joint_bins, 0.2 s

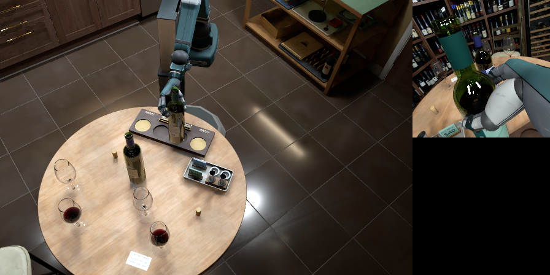R joints 96 10 119 -14 69, 34 -610 248, 50 -69 -53, -81 -58 0, 63, tips 14 9 124, 20 87 125, 3 87 125. Torso joints 677. Base. Camera 228 -1587 1451, -3 58 -81, 99 12 4

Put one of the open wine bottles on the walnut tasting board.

128 119 142 122 128 127 128 128 128 128 128 128 128 128 128 128 128 128 128
